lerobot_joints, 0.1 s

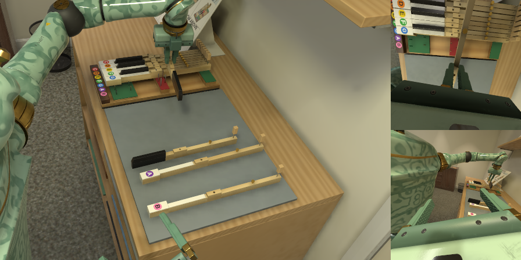R joints 58 36 -27 117 -73 87 -95, 395 -62 241, -41 91 -7, 83 41 38, 110. L joints 147 71 -126 74 -133 121 53, 504 601 167, -2 20 -98, 99 12 0, 11. Torso joints 185. Base. Camera 399 -382 814, 15 71 -69, 99 -12 10
{"right_j1.pos": 58.0, "right_j2.pos": 35.6, "right_j3.pos": -27.0, "right_j4.pos": 117.4, "right_j5.pos": -72.7, "right_j6.pos": 86.7, "right_j7.pos": -94.6, "right_grip.pos": 100, "left_j1.pos": 147.5, "left_j2.pos": 71.0, "left_j3.pos": -126.0, "left_j4.pos": 74.2, "left_j5.pos": -132.5, "left_j6.pos": 121.5, "left_j7.pos": 53.4, "left_grip.pos": 10, "t1.pos": 184.6, "forward.pos": 0.0, "left.pos": 0.0, "turn_left.pos": 0.0}

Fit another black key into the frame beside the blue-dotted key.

{"right_j1.pos": 58.0, "right_j2.pos": 35.6, "right_j3.pos": -27.0, "right_j4.pos": 117.4, "right_j5.pos": -72.7, "right_j6.pos": 86.7, "right_j7.pos": -94.7, "right_grip.pos": 100, "left_j1.pos": 149.2, "left_j2.pos": 73.6, "left_j3.pos": -126.1, "left_j4.pos": 74.3, "left_j5.pos": -131.3, "left_j6.pos": 116.9, "left_j7.pos": 34.0, "left_grip.pos": 0, "t1.pos": 184.6, "forward.pos": -0.1, "left.pos": 0.0, "turn_left.pos": 0.0}
